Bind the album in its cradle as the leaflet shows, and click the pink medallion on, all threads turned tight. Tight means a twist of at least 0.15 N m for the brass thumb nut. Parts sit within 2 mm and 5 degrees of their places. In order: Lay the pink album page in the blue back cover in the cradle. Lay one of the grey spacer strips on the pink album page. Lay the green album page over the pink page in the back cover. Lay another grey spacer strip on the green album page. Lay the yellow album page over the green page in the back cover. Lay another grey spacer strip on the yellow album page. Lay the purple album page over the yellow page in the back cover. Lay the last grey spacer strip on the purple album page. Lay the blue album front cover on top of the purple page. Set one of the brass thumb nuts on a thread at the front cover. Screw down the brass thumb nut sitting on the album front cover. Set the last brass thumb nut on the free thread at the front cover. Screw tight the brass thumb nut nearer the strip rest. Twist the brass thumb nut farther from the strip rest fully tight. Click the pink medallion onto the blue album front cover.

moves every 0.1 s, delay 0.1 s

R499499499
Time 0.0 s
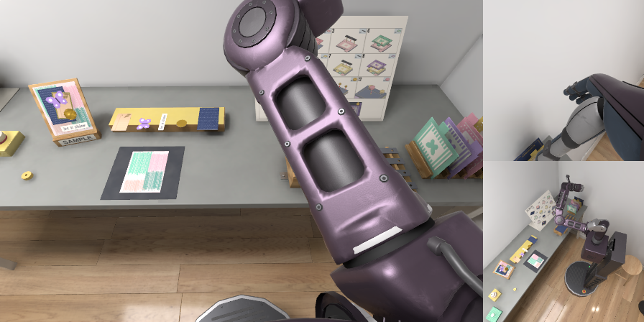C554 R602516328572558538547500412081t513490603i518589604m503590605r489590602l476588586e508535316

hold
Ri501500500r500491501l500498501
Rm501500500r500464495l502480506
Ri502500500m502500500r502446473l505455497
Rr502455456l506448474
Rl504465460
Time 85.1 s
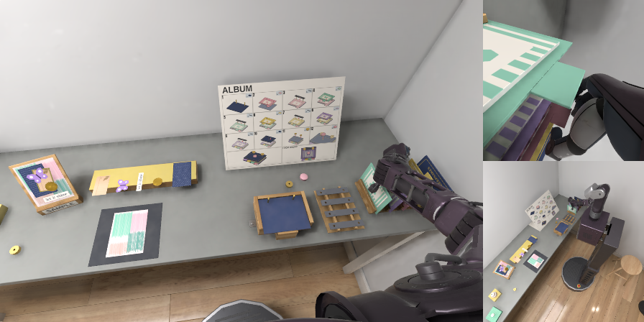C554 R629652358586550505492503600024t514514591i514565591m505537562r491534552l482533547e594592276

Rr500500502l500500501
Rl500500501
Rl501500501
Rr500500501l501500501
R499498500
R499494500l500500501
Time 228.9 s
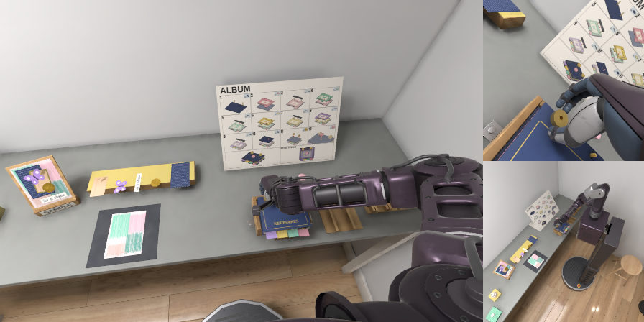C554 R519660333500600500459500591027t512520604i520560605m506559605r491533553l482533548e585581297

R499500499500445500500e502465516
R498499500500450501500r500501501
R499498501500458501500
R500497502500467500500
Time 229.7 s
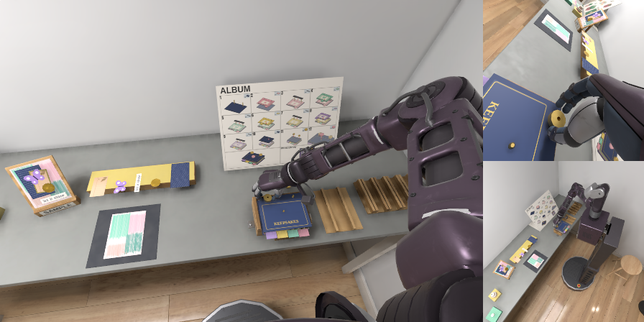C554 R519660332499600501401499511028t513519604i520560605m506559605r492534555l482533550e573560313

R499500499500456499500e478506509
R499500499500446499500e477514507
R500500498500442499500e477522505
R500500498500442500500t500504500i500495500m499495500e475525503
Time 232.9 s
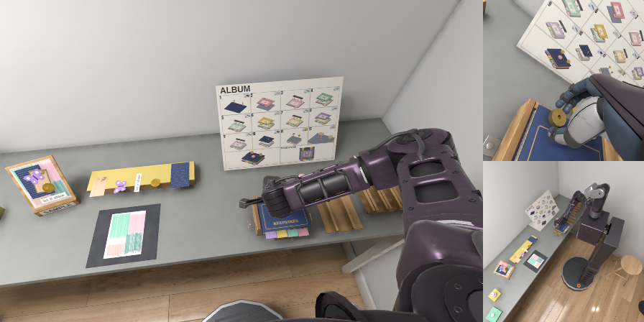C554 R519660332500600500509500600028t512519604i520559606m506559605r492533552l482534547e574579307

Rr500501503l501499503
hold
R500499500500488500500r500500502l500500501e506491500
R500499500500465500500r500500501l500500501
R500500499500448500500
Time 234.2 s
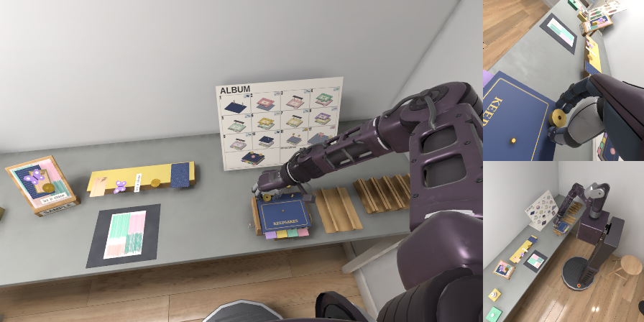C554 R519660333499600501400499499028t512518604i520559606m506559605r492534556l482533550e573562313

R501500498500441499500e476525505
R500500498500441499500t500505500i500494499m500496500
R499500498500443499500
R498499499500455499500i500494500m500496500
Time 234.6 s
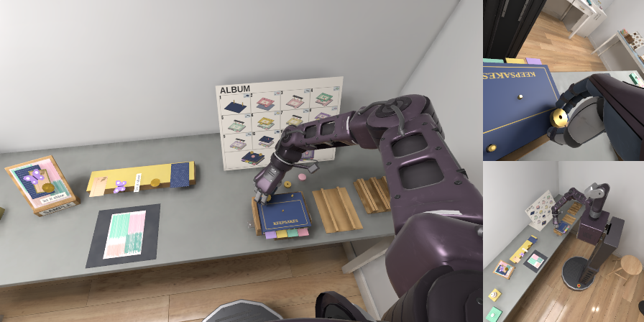C554 R520660333499600501435500424027t512519604i520558605m506559605r492534556l482533550e562569316

R499499498499477499500t500504500m500501500
R500499498500506500500t500501500i499500500m500499500
R500500498500534500500t500506498i499498499m500497499r500500498l500500499
R499500498500552500500l500500498
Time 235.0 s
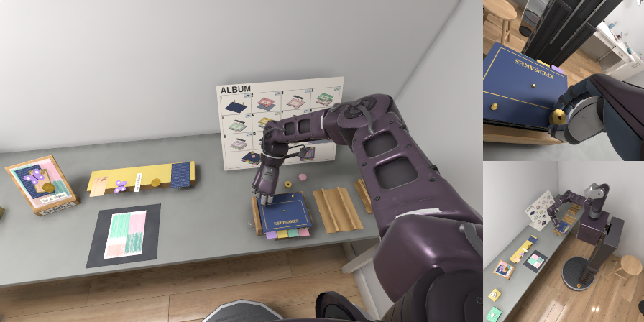C554 R520660332500600500465500406020t513522605i520554606m506557605r492534556l482533550e555571318

R499500499500558500500t500504499m500498499r500500497
R499499499500559500500t501505499m499497499l501500498
R499499499500558500500t501506499i500497499m499496499r500500498l501500498
R499499499500558501500t501507499r500500498
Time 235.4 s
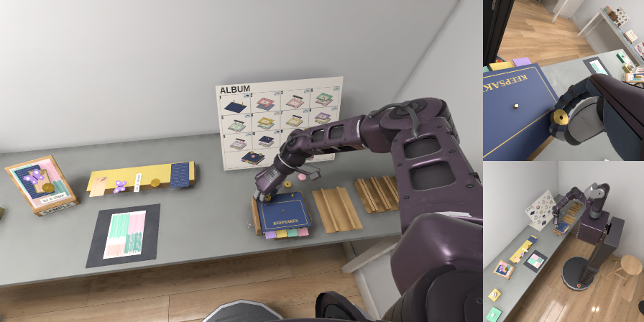C554 R520660332501600500409500458019t512524604i520554605m506556605r492534553l482533548e571568312

R498499500501559501500t501508498i500496499m500495498r500500498l500500498
R498499500501559501500t501509498i499496499r500500498l500500498
R498499501501559501500m500494498r500500498e499497501
R499499501500559500500t502510497i499495498m500494498r500500498l500500498e507516492
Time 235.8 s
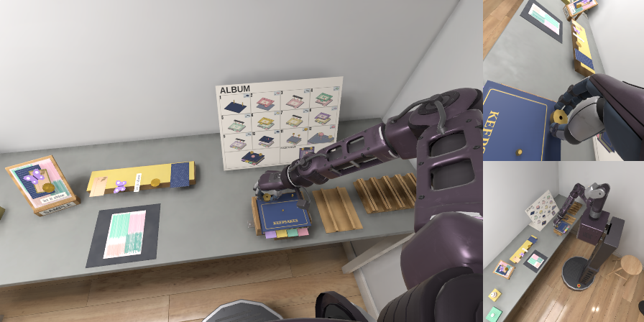C554 R519660332499600500408499539018t512524604i520553605m505556605r492534551l482533546e576562311

R501499500500558499500t502511497i499496499e511532485
R502499500500558499500t501512497m500495499r500501498l500501498
R501500500500558499500
R500500500500545499500t500505499i500497499m500497499r500501500l500501500
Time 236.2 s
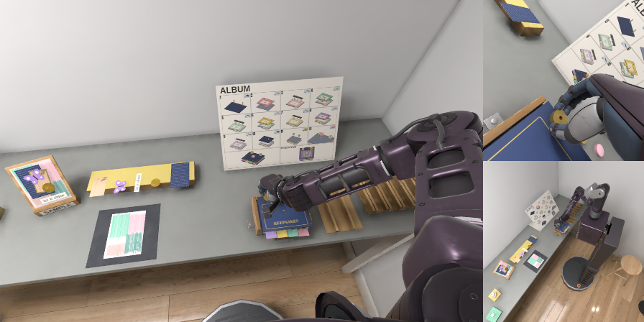C554 R519660333499600500468500595017t513524604i520553605m505555605r492534548l482533544e578572307

R500499499500523499500t500499500i500499500m500499500r500499501l500499501
Rt500497500i500501500m500502500r500499501l500499501
Rt500496500i500503500m500503500
R500499499501500500500m500503499
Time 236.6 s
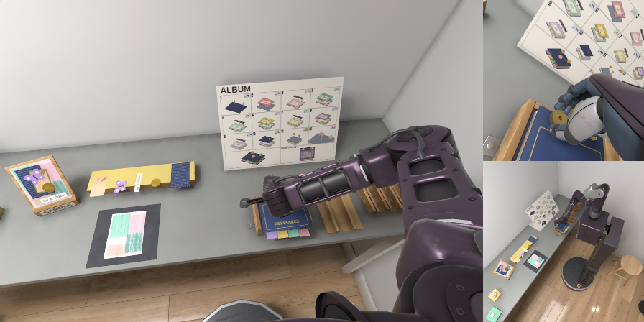C554 R520660332500600499509501600020t512523604i520554605m506556606r492534549l482533544e574577307

hold
Ri500501500
hold
Ri500502500r500500502l500500501
Rr500500503
Ri500502500l500500503
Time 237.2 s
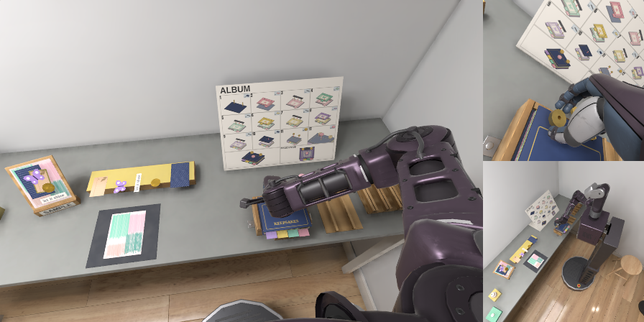C554 R520659332500600500509500600026t512520604i520557605m506559605r492533549l482533544e574578308

Rr499501504l500500503
Rt500499500i500501500m500500501
R499500500500488499500r500500502
R499500500500465499500r500500502l500500501e515484497
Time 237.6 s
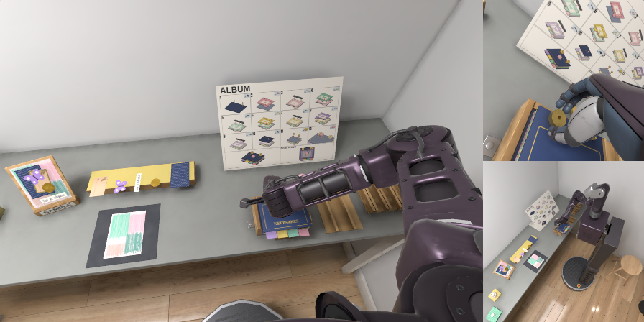C554 R520659333500600500509500600027t512520604i520559605m506559605r492534553l482533548e574578308

R500500499500449500500l501500501
R501500498500442500500l501500502e523479492
R500500499500441500500
R499499499500441500500
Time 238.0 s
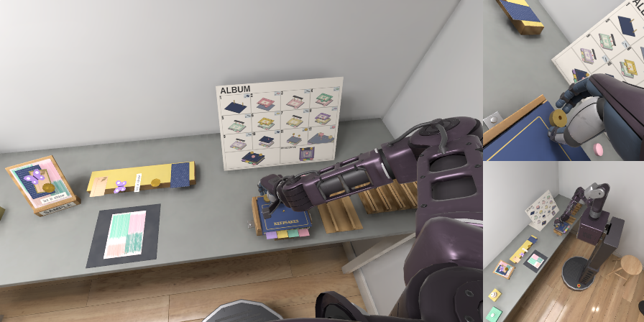C554 R520660333501600500449500586028t512519604i520559605m506559606r492534555l482533549e581571306

R498498500500441501500
R498499500499441500500
R499499500499442500500e469491519
R499498500500441500500e473505513
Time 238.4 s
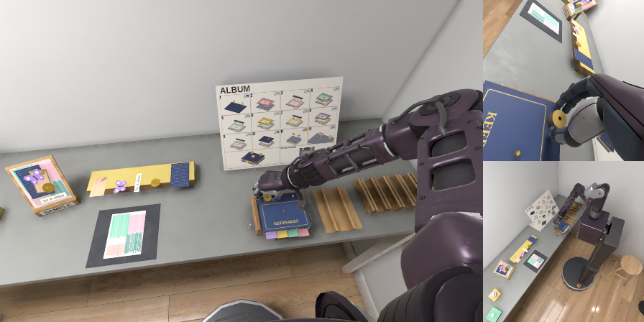C554 R519660332500600501402500520028t512519604i520559605m506559606r492534555l482533550e575562311

R500499499500442500500e478518507
R501500499500442499500e476524505
R501500499500442499500t500505500i500496500m500494500e471525505
R499500499500442499500
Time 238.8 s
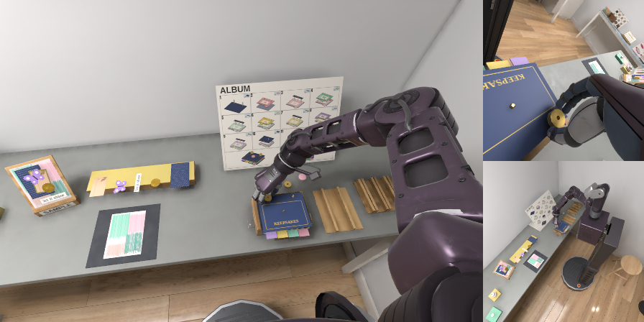C554 R520660333499600501420500440028t512519604i520559605m506559606r492534555l482533550e565567315

R498500498499454499500i500496500
R498499498499477499500m500499499
R500499498500506499500t501504499m500498499
R501500498501534500500t501508498i499497499m499497498r500500497l500500498
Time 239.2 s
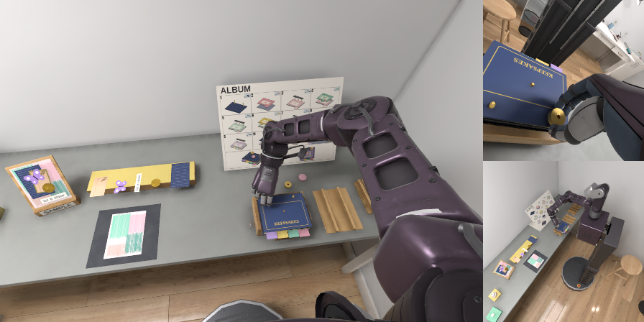C554 R520660332500600499470500405020t512522605i520556605m506554606r492534555l482533550e554572318

R500500498501552500500t501506498i499498499
R500500498500559500500t502506499
R499499498500559500500t503507498i500498499m500496499r500500498l500500498
R499499498500559501500t503508498i500497499r500500498
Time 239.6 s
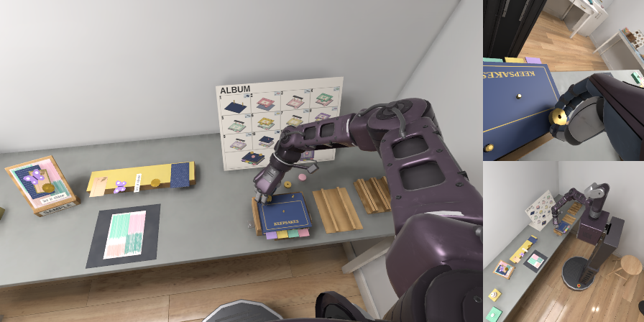C554 R520660332501600500420501440018t511524604i519555605m505554605r492534553l482533548e567570314

R499499498500560501500t503509498i500496500m500495499r500500498l501500498
R498499498500560501500i499496499r500500498l501501498
R497499499500560501500t503510497i499495499m500494498r500500498e498482505
R497499499500560501500t503511497r500500498l500500498e498496502
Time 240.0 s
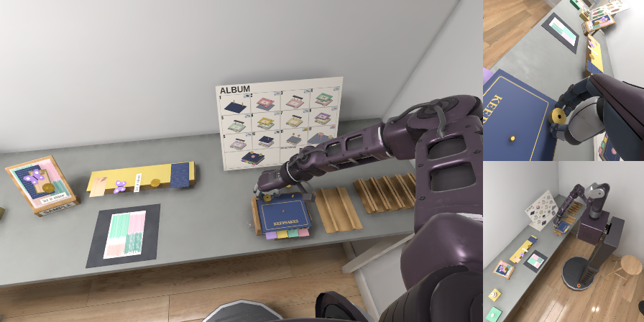C554 R519660333500600500404500529017t512524604i520555605m505553605r492534550l483534545e576562311

R499499499500560500500t503513497r500501498l500500498e508515492
R500499498500559499500t503513497m500497499e512533484
R501500498500559499500l500501499
R500500499500558499500m500496499r500501499
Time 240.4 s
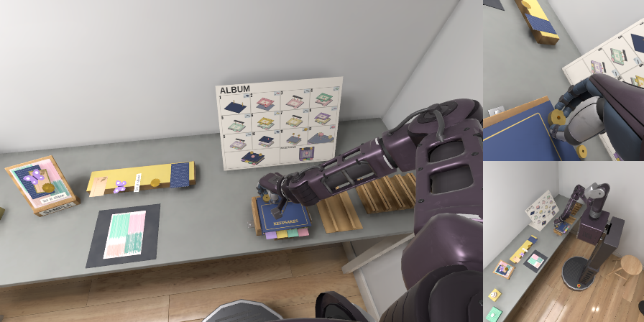C554 R519660333500600500449500586017t511523604i519553605m505552605r492534548l482534544e578568308

R499499499500547500500t501506499i500498500m500497499
R499499498500525500500t499499500i500499500m500499500r500499500l500499500
Rt500497500i500501500m500501500r500499501
Rt500495500i500503500m500503500
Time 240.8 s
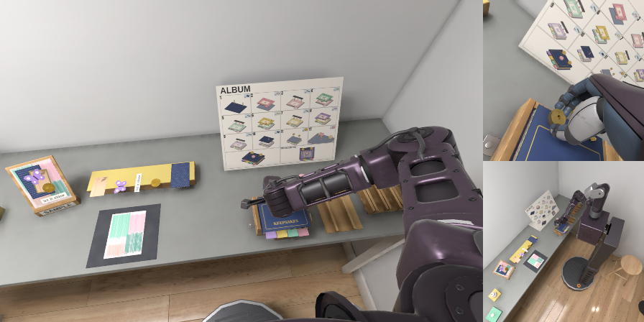C554 R520660333500600500508500600018t511523604i520555605m505553605r492535548l482535543e574578307

Rm500503499
Rt500498500
R499499499t501499500m500503500r500500501l501500501
Rt501500500i500501500m500503500r500500503l500499503
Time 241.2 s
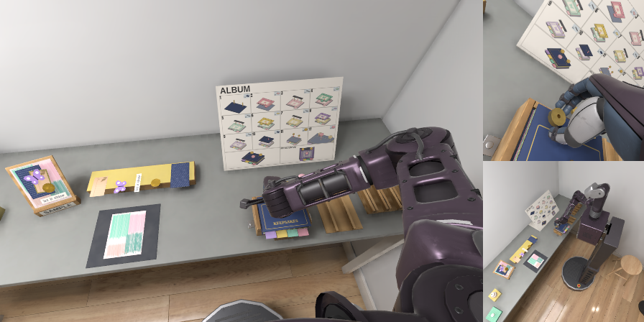C554 R520660332500600500509500600026t511519604i520558605m505556605r492534549l482534543e574578307

Rt501500500r500499503l500499505
Rt501500500i500502500r500499503
Rr500500504
Rl500500502
